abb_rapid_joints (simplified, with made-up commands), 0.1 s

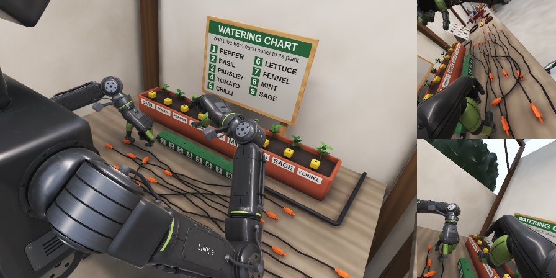R joints 36 28 -23 103 97 -53 -31, 495 -27 253, 13 76 -64, 36 57 74, 23, tips 15 20 125, 15 73 126, 6 44 74, -10 40 66, -21 39 59. L joints 36 41 -33 102 78 -80 -39, 452 168 71, 0 0 -100, -25 97 0, 26, tips 16 -18 107, 16 -76 108, 6 -44 74, -10 -40 66, -22 -39 60. Torso joints 414. Base. Camera -97 -470 664, 70 45 -56, 58 -81 8
T_ROB_R: MoveAbsJ [35.5,27.6,-22.5,103.2,96.6,-52.7,-31.3], v10, fine, tool0;
T_ROB_R: g_MoveTo 23.2;
T_ROB_R: Set_thumb [14.6,20.1,124.6];
T_ROB_R: Set_index [14.9,73.0,125.8];
T_ROB_R: Set_middle [6.1,43.6,74.4];
T_ROB_R: Set_ring [-9.8,40.2,66.0];
T_ROB_R: Set_little [-21.2,39.0,59.4];
T_ROB_L: MoveAbsJ [36.2,41.1,-33.2,102.0,77.6,-80.0,-38.5], v10, fine, tool0;
T_ROB_L: g_MoveTo 26.2;
T_ROB_L: Set_thumb [16.3,-18.4,106.7];
T_ROB_L: Set_index [16.2,-75.5,107.6];
T_ROB_L: Set_middle [6.4,-43.8,74.2];
T_ROB_L: Set_ring [-9.9,-40.3,65.8];
T_ROB_L: Set_little [-21.6,-39.1,59.6];
Set_torso [414.2];
Set_base [0.0,0.0,0.0];

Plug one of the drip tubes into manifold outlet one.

T_ROB_R: Set_thumb [14.6,20.3,124.6];
T_ROB_R: Set_index [14.7,73.1,125.8];
T_ROB_R: Set_middle [6.0,43.5,74.5];
T_ROB_R: Set_ring [-9.8,40.2,66.1];
T_ROB_R: Set_little [-20.7,39.2,58.8];
T_ROB_L: MoveAbsJ [33.9,40.7,-33.9,100.6,76.3,-77.5,-40.6], v200, fine, tool0;
T_ROB_L: Set_thumb [16.2,-18.5,107.0];
T_ROB_L: Set_index [16.9,-76.0,107.9];
T_ROB_L: Set_middle [6.4,-43.8,74.3];
T_ROB_L: Set_ring [-10.2,-40.4,65.6];
T_ROB_L: Set_little [-21.4,-39.1,59.7];
Set_base [-0.2,-0.1,0.0];
